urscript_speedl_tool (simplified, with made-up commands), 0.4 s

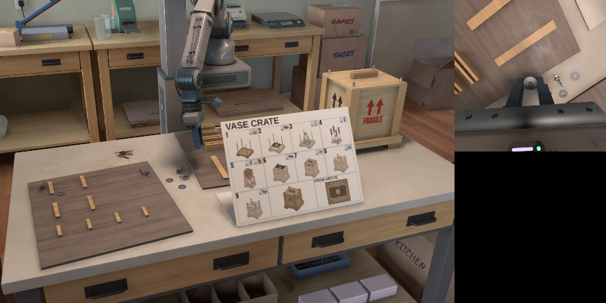R -89 673 1452, 13 99 -3, -18 -1 -98, 23. Base. Camera 776, 1 44 90, 100 -1 0

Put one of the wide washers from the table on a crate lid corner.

speedl(in_tool([0.211, -0.095, -0.059, 0.00, 0.00, 0.00]), a=5)
rq_move(212)
set_base([0.000, 0.000, 0.000])
